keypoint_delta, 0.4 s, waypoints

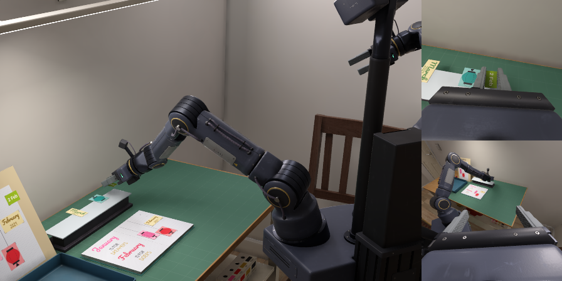R 486 480 1974, -88 47 -4, -5 0 100, 110. L -340 890 1941, -77 57 31, 37 0 93, 25. Base. Camera 984, 1 35 94, 100 -2 0

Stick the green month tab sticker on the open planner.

R501500500499500500499500500 L546495516465496411501496425 B500500500
